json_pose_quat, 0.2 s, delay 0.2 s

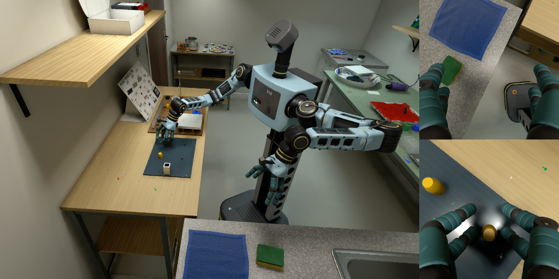R 571 -268 45, 53 10 -84, 18 -98 0, 31, tips 19 -24 131, 19 23 131, -19 24 131, -19 -24 131. L 402 390 239, 42 -4 -91, -9 -100 0, 112, tips 19 66 131, 19 -66 131, -19 -66 131, -19 66 131. Base. Camera 849 812 886, -38 -70 -60, -89 45 4
{"right": {"position": [0.571, -0.268, 0.045], "rotation": [0.025, -0.957, -0.086, -0.278], "gripper": 0.031, "thumb": [0.019, -0.024, 0.131], "index": [0.019, 0.023, 0.131], "middle": [-0.019, 0.024, 0.131], "ring": [-0.019, -0.024, 0.131]}, "left": {"position": [0.402, 0.390, 0.239], "rotation": [0.009, 0.975, -0.044, 0.216], "gripper": 0.112, "thumb": [0.019, 0.066, 0.131], "index": [0.019, -0.066, 0.131], "middle": [-0.019, -0.066, 0.131], "ring": [-0.019, 0.066, 0.131]}, "base": [0.000, 0.000, 0.000]}

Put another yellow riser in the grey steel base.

{"right": {"position": [0.571, -0.268, 0.060], "gripper": 0.038, "thumb": [0.019, -0.027, 0.131], "index": [0.019, 0.027, 0.131], "middle": [-0.019, 0.027, 0.131], "ring": [-0.019, -0.027, 0.131]}, "left": {"rotation": [0.009, 0.975, -0.044, 0.217]}}
